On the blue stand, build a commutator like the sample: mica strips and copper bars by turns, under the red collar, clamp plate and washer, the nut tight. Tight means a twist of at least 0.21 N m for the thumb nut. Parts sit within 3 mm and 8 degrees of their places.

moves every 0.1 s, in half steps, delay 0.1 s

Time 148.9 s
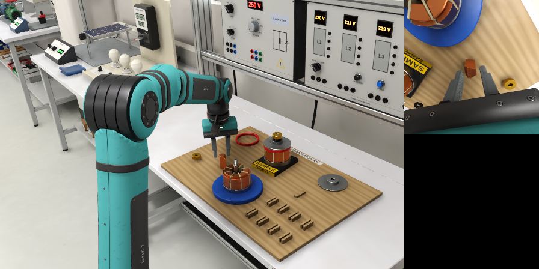C529 R503686555500600500400500493033

R498500498500500500468
hold
hold
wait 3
R500494498
R500484498
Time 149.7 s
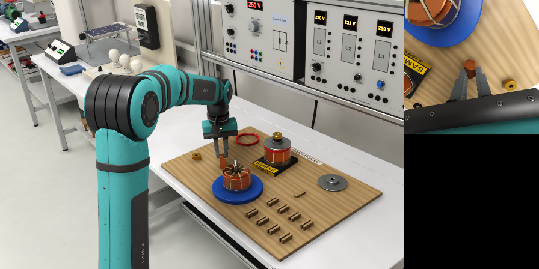C529 R503686555500600500400500493017

R500466496
R507438486502494500500
R516412471502486500500
R536396445500468502500
R552392419500454502500
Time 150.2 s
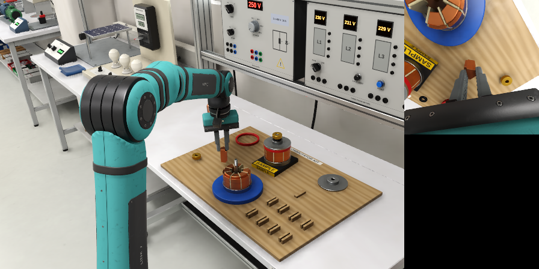C529 R504677553500600500401500489017

R567410396499442504500
R571432387499438504500
R565460396498442501500
R553480418497454501500
R534494448498470499500
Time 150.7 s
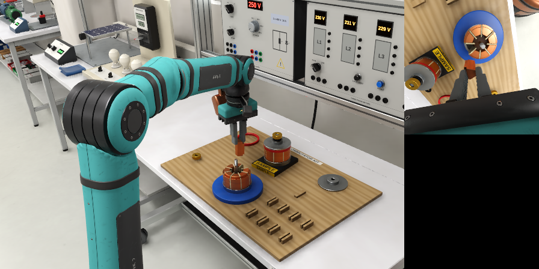C529 R517662533498600500413498451017

R518502471
R505514489
R501526496
R499528497
R499520497
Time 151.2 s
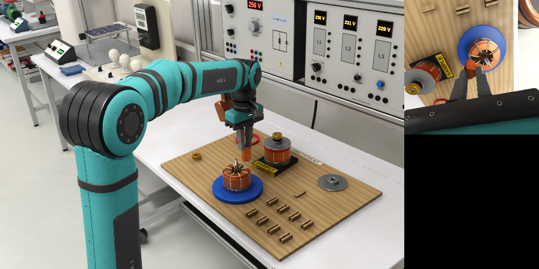C529 R521665528498600499418498443017

hold
hold
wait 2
R498500499
R498504499500498500500
R498508499
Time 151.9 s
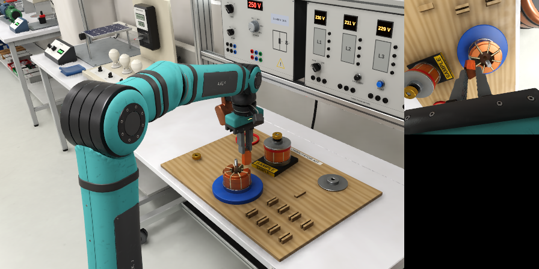C529 R521667528498600499418498443017

R499510497
R498512496
R498512496
R497512498
R497510498
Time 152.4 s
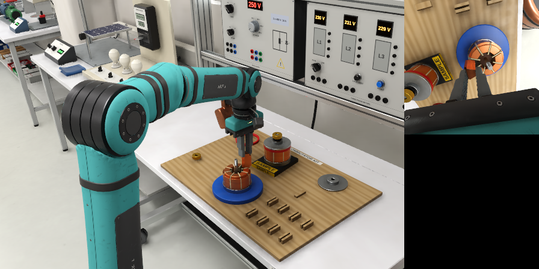C529 R520670528498600499418498442017

R495510497
R496510495
R496510495
R498510496
R498510496
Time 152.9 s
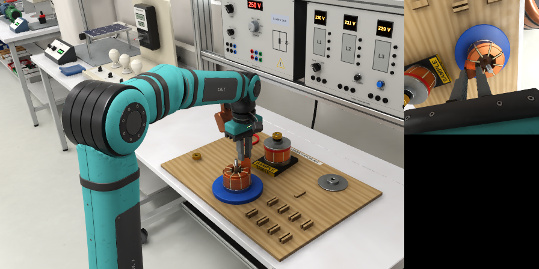C529 R520673528498600499418497442017

R498510496
R498512496
R498512496
R497512498
R497510498
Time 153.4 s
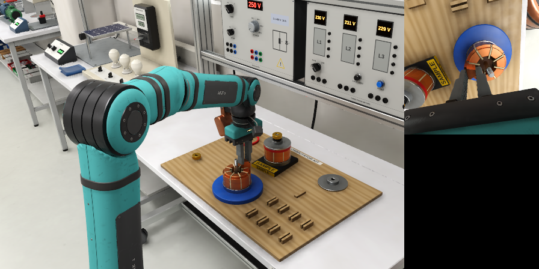C529 R520676528498600499418497442017

R497510498
R498508496
R498508496500500500508
R498506496
R500502497500498500510
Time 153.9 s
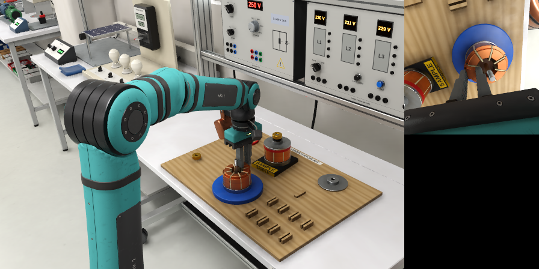C529 R519679527498600499418497442017

R500500497500498500503
R498498496500500500500
hold
R498496499
hold
hold
